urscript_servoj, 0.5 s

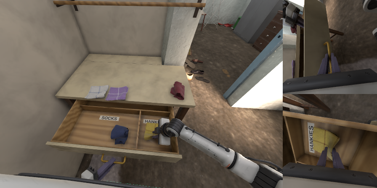R joints 27 26 -65 94 34 -65 -34, 408 -52 669, 20 26 -95, -98 -1 -20, 20. L joints -23 52 -59 102 -92 -33 48, 238 177 658, 72 -42 -55, -61 -1 -79, 11. Torso joints 389. Base. Head 6 49. Camera 149 8 1355, 66 7 -75, 10 -100 0
servoj([0.4695, 0.4584, -1.1268, 1.6368, 0.5912, -1.1307, -0.5944]) # right
rq_move(215) # right
servoj([-0.4038, 0.9085, -1.0324, 1.7796, -1.6036, -0.5677, 0.8424]) # left
rq_move(234) # left
set_torso([0.389])
set_base([0.000, 0.000, 0.0000])
set_head([0.0993, 0.8502])

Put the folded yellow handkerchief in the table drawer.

servoj([0.4726, 0.4587, -1.1253, 1.6554, 0.6378, -1.1832, -0.5897]) # right
servoj([-0.4196, 0.9237, -1.0366, 1.7888, -1.6070, -0.5785, 0.8428]) # left
rq_move(255) # left
set_base([0.000, 0.000, 0.0001])
